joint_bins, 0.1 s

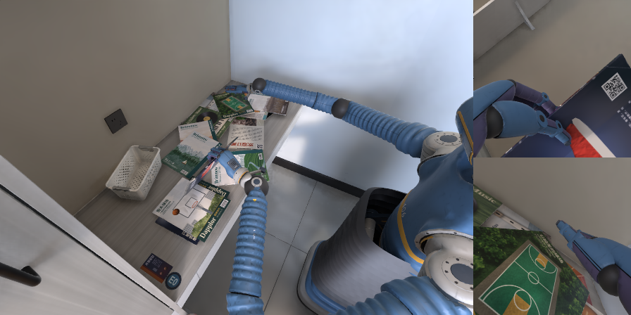R joints 78 41 -56 64 36 -53 40, 1064 -494 797, 29 -5 -96, 92 -26 29, 31, tips 62 120 84, 27 161 111, 4 172 118, -18 159 117. L joints 81 51 -74 122 -8 -55 83, 818 126 961, 80 -20 -56, -55 13 -83, 2, tips 16 -33 145, 24 -50 141, 6 -50 141, -10 -49 137. Torso joints 220. Camera 433 611 1643, 34 -58 -74, -87 -50 -1

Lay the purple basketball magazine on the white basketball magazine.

134 117 126 114 118 114 142 69 128 128 128 128 128 128 128 128 128 128 128 128 128 135 128 125 128 137 131 0 128 128 128 128 128 128 128 128 128 128 128 128 128
